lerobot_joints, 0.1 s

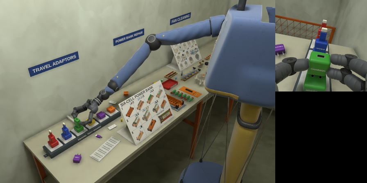R joints 77 -13 -135 49 20 2 -173, 908 507 126, 33 87 -37, 95 -30 13, 34, tips 0 -33 159, 15 26 158, -15 21 159. Torso joints 918. Base. Camera 22 1451 1134, 35 -77 -54, -91 -41 -1
{"j1.pos": 76.6, "j2.pos": -13.4, "j3.pos": -135.1, "j4.pos": 49.1, "j5.pos": 19.6, "j6.pos": 1.7, "j7.pos": -173.0, "grip.pos": 22, "thumb_x.pos": 0.0, "thumb_y.pos": -33.1, "thumb_z.pos": 159.2, "index_x.pos": 15.2, "index_y.pos": 25.6, "index_z.pos": 158.2, "middle_x.pos": -15.2, "middle_y.pos": 21.4, "middle_z.pos": 159.2, "t1.pos": 917.7, "forward.pos": 0.0, "left.pos": 0.0, "turn_left.pos": 0.0}

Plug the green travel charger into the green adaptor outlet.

{"j1.pos": 76.3, "j2.pos": -13.6, "j3.pos": -135.1, "j4.pos": 48.4, "j5.pos": 19.5, "j6.pos": 2.1, "j7.pos": -173.0, "grip.pos": 13, "thumb_x.pos": 0.0, "thumb_y.pos": -9.8, "thumb_z.pos": 146.3, "index_x.pos": 15.2, "index_y.pos": 9.4, "index_z.pos": 151.9, "middle_x.pos": -15.2, "middle_y.pos": 1.9, "middle_z.pos": 149.1, "t1.pos": 917.5, "forward.pos": 0.0, "left.pos": -0.1, "turn_left.pos": 0.0}
